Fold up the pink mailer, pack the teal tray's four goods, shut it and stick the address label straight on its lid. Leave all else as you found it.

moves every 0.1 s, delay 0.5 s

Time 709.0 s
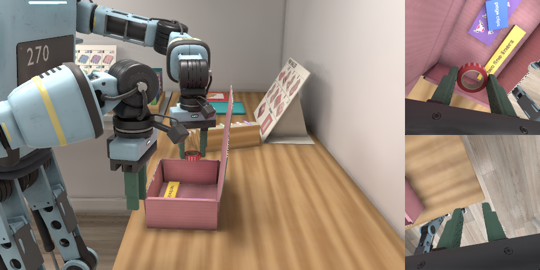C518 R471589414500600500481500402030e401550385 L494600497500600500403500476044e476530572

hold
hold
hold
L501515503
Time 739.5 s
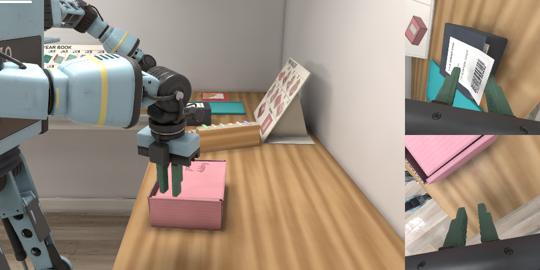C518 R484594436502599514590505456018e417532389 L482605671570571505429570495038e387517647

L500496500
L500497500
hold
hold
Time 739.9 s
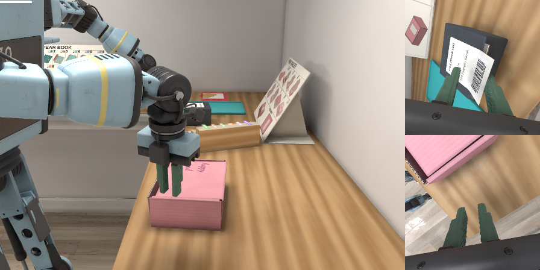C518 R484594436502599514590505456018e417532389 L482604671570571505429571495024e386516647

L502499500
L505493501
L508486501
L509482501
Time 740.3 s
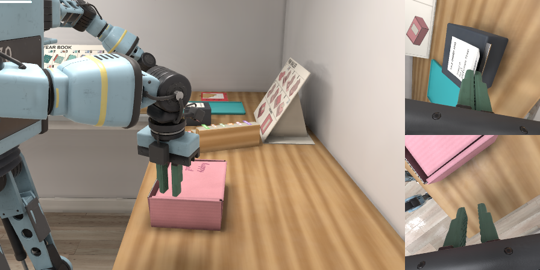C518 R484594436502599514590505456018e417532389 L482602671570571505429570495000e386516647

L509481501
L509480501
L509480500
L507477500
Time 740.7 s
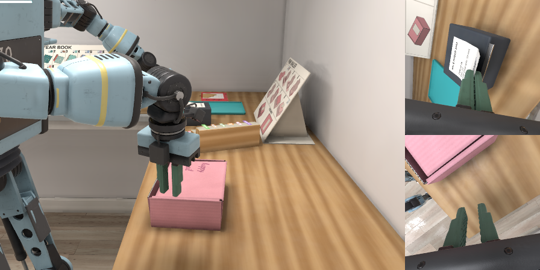C518 R484594436502599514590505456018e417532389 L483600671570571505429570495000e386515647

L505473500
L503469498
L502469491
L502477474500501500500
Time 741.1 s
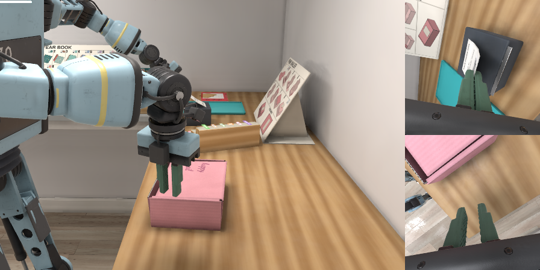C518 R484594436502599514590505456018e417532389 L487592671570571505429570495000e386512647

L503488457500502500500
L503496448
L503500446500501500500
L503502445500502500500
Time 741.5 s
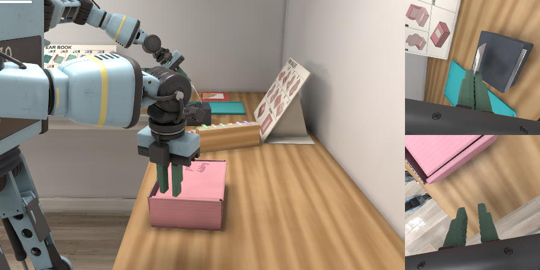C518 R484594436502599514590505456018e417532389 L489580670570571505429571495000e382509648

L503502445
L504502445500501500500
L504502445500502500500
L503502446
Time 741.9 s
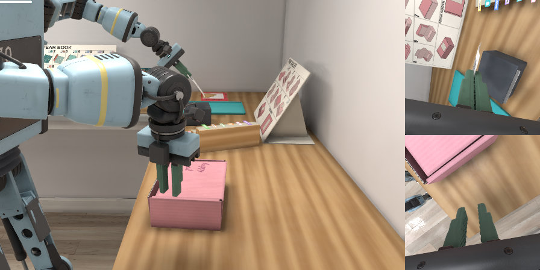C518 R484594436502599514590505456018e417532389 L490575651570571504429570496000e380505648

L503502446499501500500
L504502445499502500500
L504502445500502500500
L503502445500502500500
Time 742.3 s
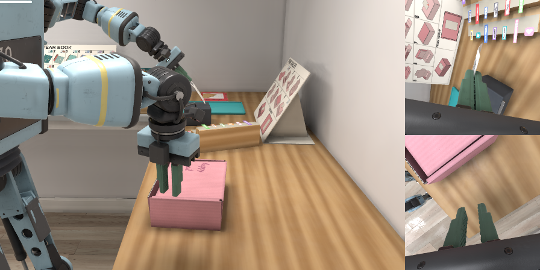C518 R484594436502599514590505456018e417532389 L491576627570571503429570498000e384508647

L503502445500502500500
L503502445e539517486
L503502445500501500500e542515483
L504501446500502500500
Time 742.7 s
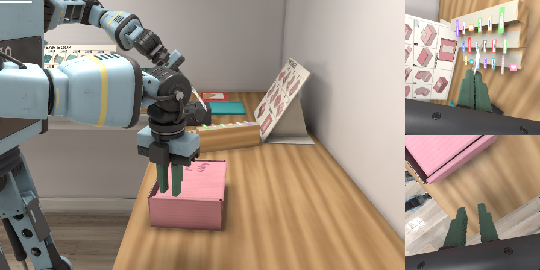C518 R484594436502599514590505456018e417532389 L492576603571571500429571499000e395513646

L503503445500502500500
L503502445500502500500
L503502445500502500500
L503502445
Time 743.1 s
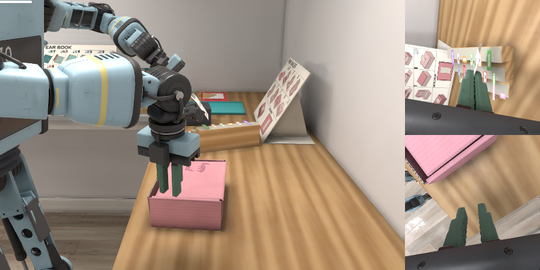C518 R484594436502599514590505456018e417532389 L492577579571571499429571501000e411521640

L503502445500501500500e537513459
L503502446501502500500
L503501446
L502503445500502500500
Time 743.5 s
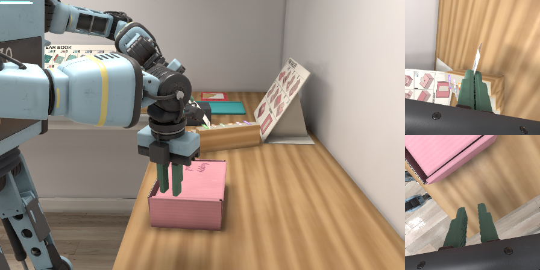C518 R484594436502599514590505456018e417532389 L493578555570571497429571503000e429529627

L503501445
L504501446500502500500e521506450
L503502445500502500500e518504449
L503502445500502500500e513504449
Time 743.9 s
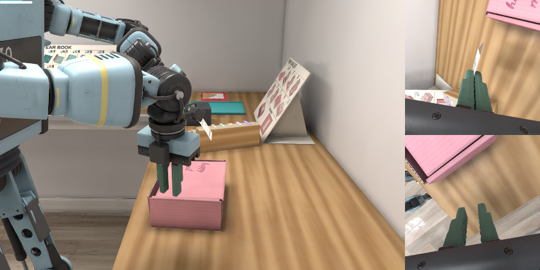C518 R484594436502599514590505456018e417532389 L494579532571571496429571505000e444534607

L503501445e509503449
L503501445499502500500e505502449
L502502449e502502452
L501500469
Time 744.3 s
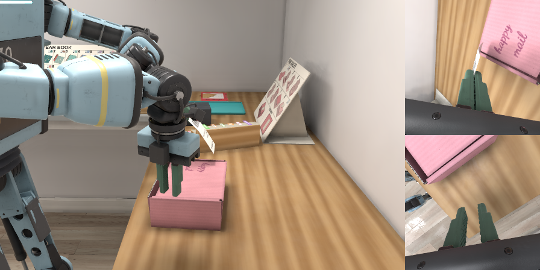C518 R484594436502599514590505456018e417532389 L495580508570571494429571506000e453538585

L500500490500501499500
hold
hold
hold
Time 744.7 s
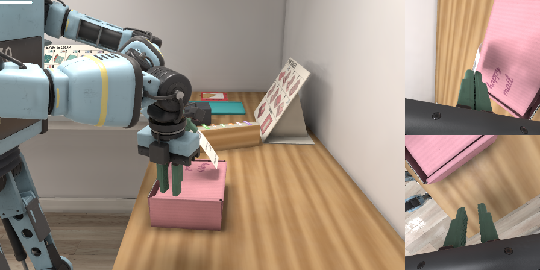C518 R484594436502599514590505456018e417532389 L496580484570571492429570508000e455539563

hold
L501508500
L501515500
L500518499
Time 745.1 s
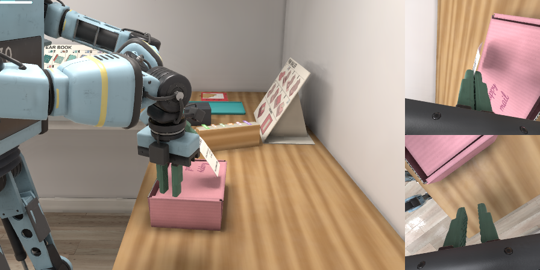C518 R484594436502599514590505456018e417532389 L496580478570570492430571508000e455539560

L499517499500499500500
L494515500
L490512501
L488512502
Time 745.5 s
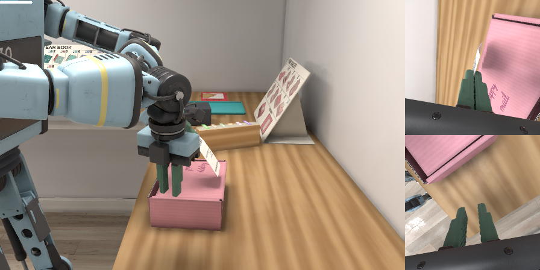C518 R484594436502599514590505456018e417532389 L496583478570571492430571508000e454541560

L488514501
L490514501
L492514500
L492516501500500502500
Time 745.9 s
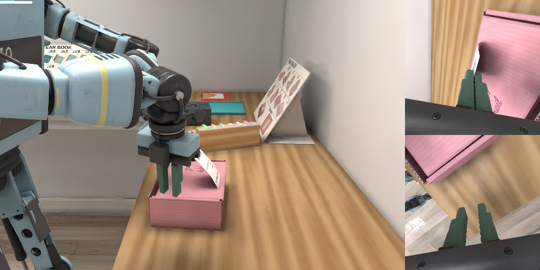C518 R484594436502599514590505456018e417532389 L495589478570571492430571508000e453544560

L493516501500500503500
L494515501500500503500
L495514500500500503500
L497511500
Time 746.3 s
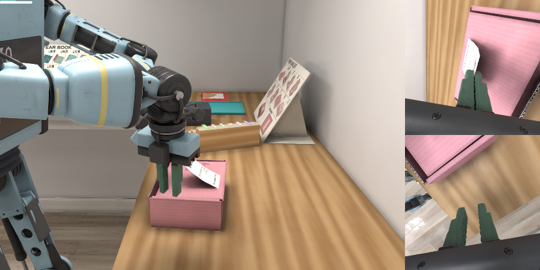C518 R484594436502599514590505456018e417532389 L490595479571570492430571508000e451548560

L499509500
L500505500500500501500e501498499
hold
hold
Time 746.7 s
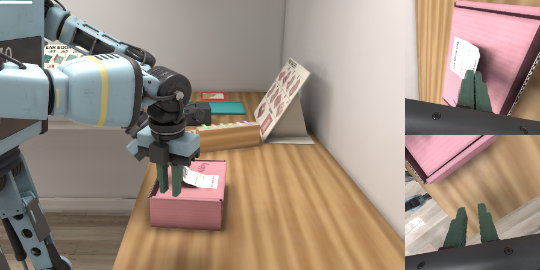C518 R484594436502599514590505456018e417532389 L487602479568573492427568508000e450551560

hold
L501502500501500504520
L502501500501500507500
L504498500501500507500
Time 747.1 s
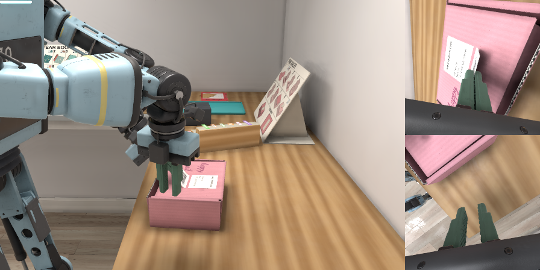C518 R484594436502599514590505456018e417532389 L487604479567574492427568508000e450551560

L504495499501500508500
L503497499501500513500
L503499499501500518500
L503500500502500520500
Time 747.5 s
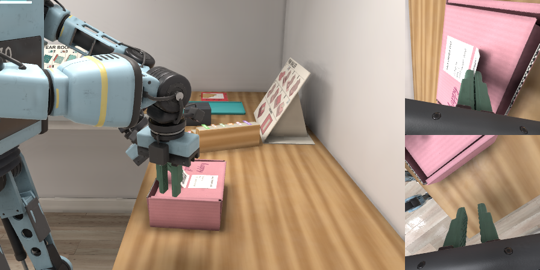C518 R484594436502599514590505456018e417532389 L487605479564576493424565508013e450551560

L503500500502500520500
L503501500502500519500
L502502500501500519500
L502503500502500520500
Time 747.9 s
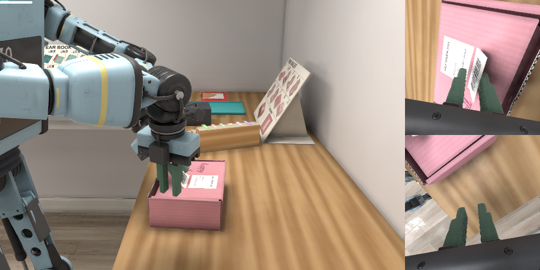C518 R484594436502599514590505456018e417532389 L488603479551586494415551509020e451548558

L502503500502500519500
L501502500501500511500
hold
L500500500500500500500
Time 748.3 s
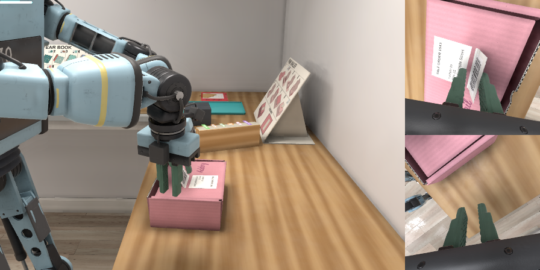C518 R484594436502599514590505456018e417532389 L489603479524597498404524511020e452545553

hold
hold
L500501500500500500540
L500503500
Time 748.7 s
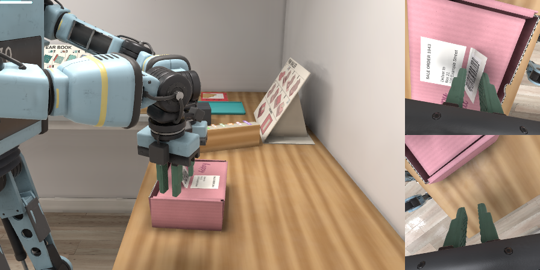C518 R484594436502599514590505456018e417532389 L490604479502600500401502511020e451544547

L500505500
L500506500
L500507500
L500508500
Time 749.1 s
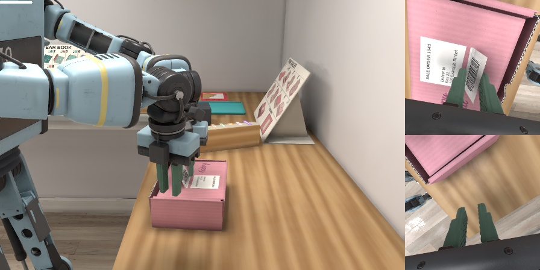C518 R484594436502599514590505456018e417532389 L490604479502600500401502511021e451544547

L500508500
L500507500
L500505500
hold
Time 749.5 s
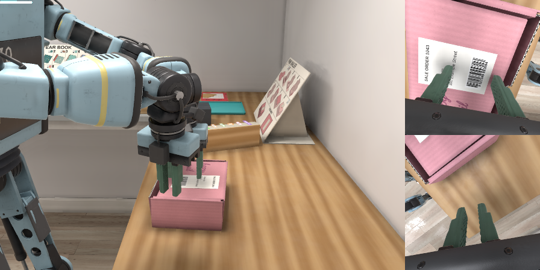C518 R484594436502599514590505456018e417532389 L490606479502600500401502511060e451545546

hold
hold
L500504501500500501528
hold
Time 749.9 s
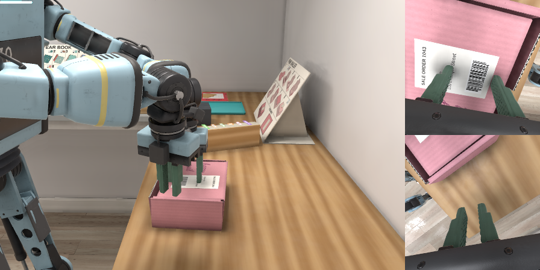C518 R484594436502599514590505456018e417532389 L490608479503600499401503511060e450545546

hold
L500504501
hold
hold
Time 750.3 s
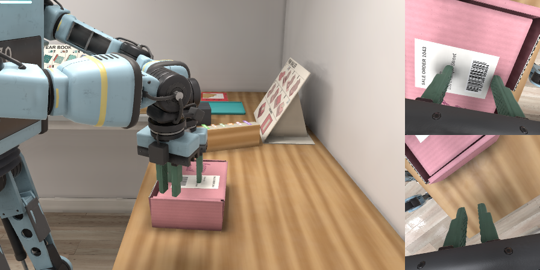C518 R484594436502599514590505456018e417532389 L490609479503600499401503511060e450546546

hold
hold
L500502501
L501494501
L503484501
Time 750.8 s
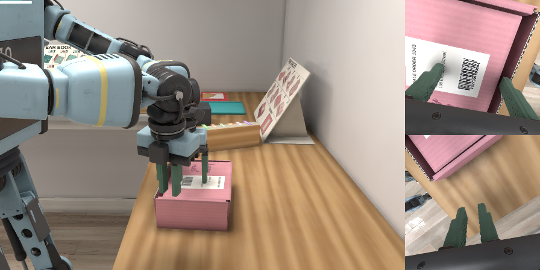C518 R484594436502599514590505456018e417532389 L490609479504600499401504511087e450546546

L511472499
L518469498
L514480498
hold
L500500500
hold
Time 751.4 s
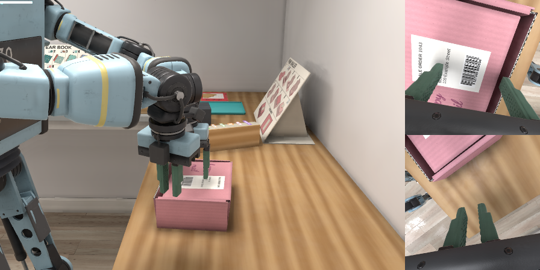C518 R484594436502599514590505456018e417532389 L492602479503600499401503511088e452542546

hold
L500501500
L500502500
hold
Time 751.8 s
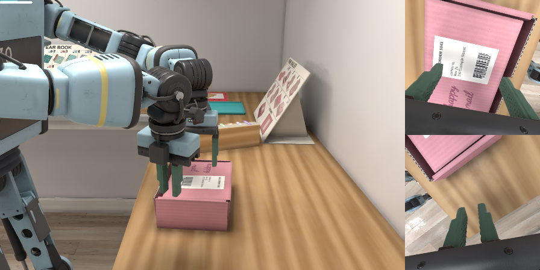C518 R484594436502599514590505456018e417532389 L495597478502600500401502511088e452539543

hold
hold
L504508500500500500486
L508516499
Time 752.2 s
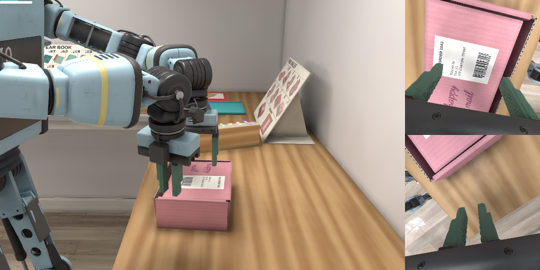C518 R484594436502599514590505456018e417532389 L495597478502600499401502511088e452539543

L510519499
L509518499
L506515499
L502512499
L500510500
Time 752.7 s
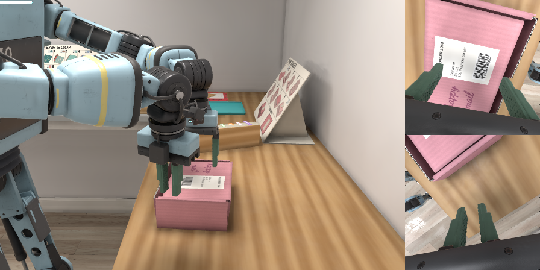C518 R484594436502599514590505456018e417532389 L497599478502600500401502511078e451540541

L500509500
L500505500
L500505500
hold
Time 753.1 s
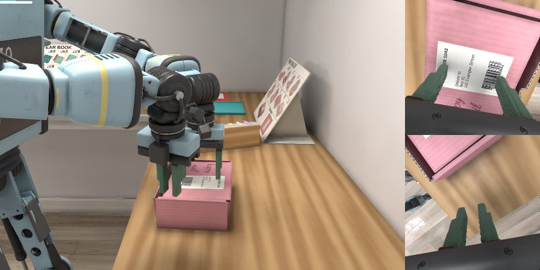C518 R484594436502599514590505456018e417532389 L500607478502600500401502511074e449541536

hold
R499496498500500500540 L499485502e507493509
R496492496500500500540 L499467506e512487521
R495489495500500500540 L498462519500501499500e514489537
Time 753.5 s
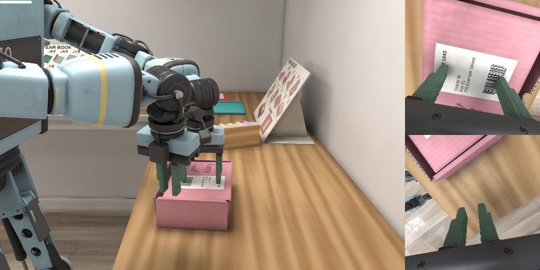C518 R484594436502599514590505456018e417532389 L500608478503600499401503511073e449541536

R493491497500500500534 L494473533500500498500
R493492498 L492482542500500498500
R494493497 L492486544500500498500
R494493497 L492489545500500498500
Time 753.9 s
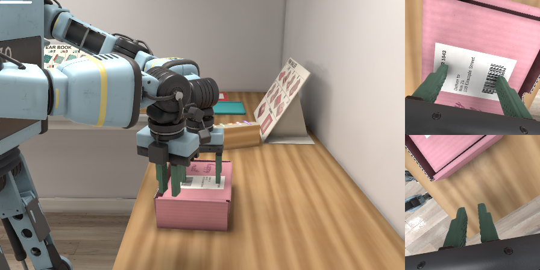C518 R484593435502599514590505456029e416531388 L500604478503600500401503511074e452539540

R494493497 L492489545500500498500
R494493497 L492488545499500498500
R494494497 L493488545499500498500
R494494497 L493489545500500497500
